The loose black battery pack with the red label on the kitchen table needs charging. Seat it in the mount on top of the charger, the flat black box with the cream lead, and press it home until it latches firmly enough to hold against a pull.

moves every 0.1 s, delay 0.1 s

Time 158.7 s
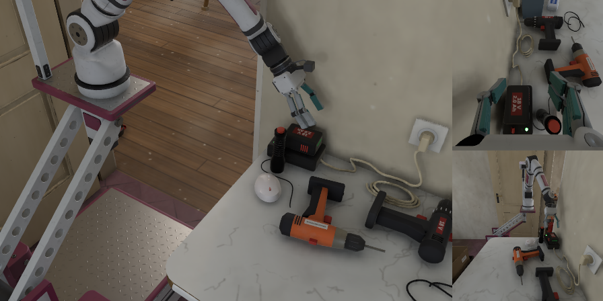C541 R558693509557576468452500413080e465582525

hold
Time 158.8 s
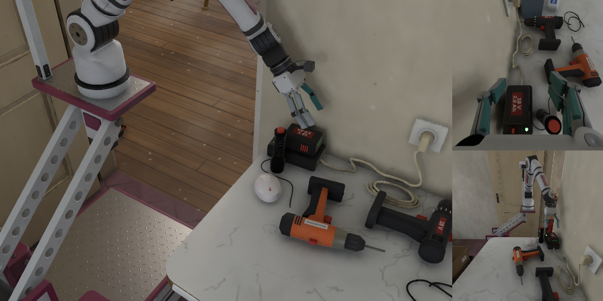C541 R558693509557576468452500413080e465582525

done
